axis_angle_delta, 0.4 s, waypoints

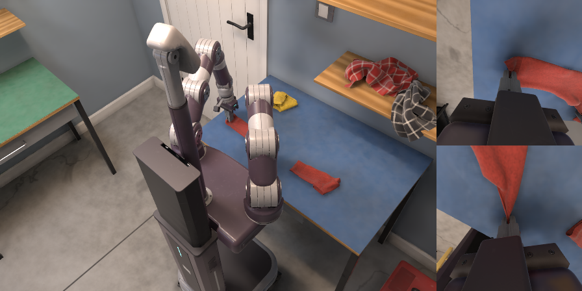R 311 55 776, 2 2 -100, 76 -65 0, 4. L 419 335 784, 0 -6 -100, 3 -100 6, 4. Base. Camera -427 -601 2066, 41 51 -76, 71 -70 -9

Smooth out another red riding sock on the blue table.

right position: -1.1 -1.2 0.0; rotation: -0.71 0.70 -0.08 1.6; gripper: 0.0
left position: 0.0 -0.1 0.1; rotation: 0.92 -0.38 -0.10 0.4; gripper: 0.2
base: 0.0 0.0 0.0
